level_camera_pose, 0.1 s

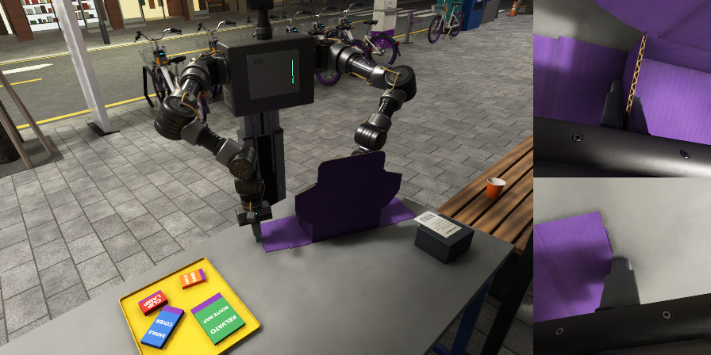R -77 733 874, 7 99 -11, -97 4 -26, 0. L 324 730 958, 10 92 -37, -96 0 -26, 2. Base. Camera 747, -3 50 87, 100 7 0
R481683468507599489403504474000 L581682489510592463404500474002 B500500500

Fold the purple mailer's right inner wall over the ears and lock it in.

R483681469522597494406520474000 L581684489510592463403500475001
